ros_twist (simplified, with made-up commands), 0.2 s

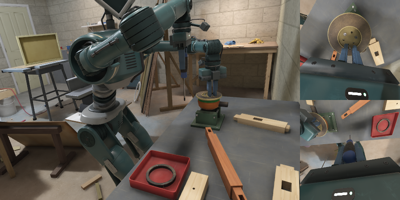R 358 -91 1080, 0 0 -100, -6 -100 0, 27. L 464 56 914, 1 1 -100, 92 39 1, 14. Base. Camera 468 -843 1227, -31 89 -34, 95 29 -10

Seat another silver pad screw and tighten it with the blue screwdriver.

right_twist: {linear: {x: 0.000, y: 0.000, z: 0.000}, angular: {x: 0.00, y: 0.00, z: 0.00}}
right_gripper: {position: 0.000}
left_twist: {linear: {x: -0.001, y: 0.001, z: -0.002}, angular: {x: 0.00, y: 0.00, z: 0.00}}
left_gripper: {position: 0.000}
cmd_vel: {linear: {x: 0.000, y: 0.000}, angular: {z: 0.00}}
